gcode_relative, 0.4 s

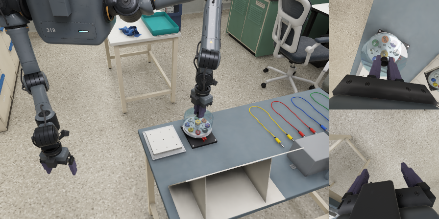R 463 -2 857, 0 0 -100, 0 -100 0, 94. L 172 563 946, 0 0 -100, 78 62 0, 21. Base. Camera 1034 444 1717, -75 -4 -66, -6 100 1

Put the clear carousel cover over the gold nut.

T2 G91 G1 X-0.7 Y0.7 Z-13.3 A-0.4 B-0.3 C0.0 S0.0
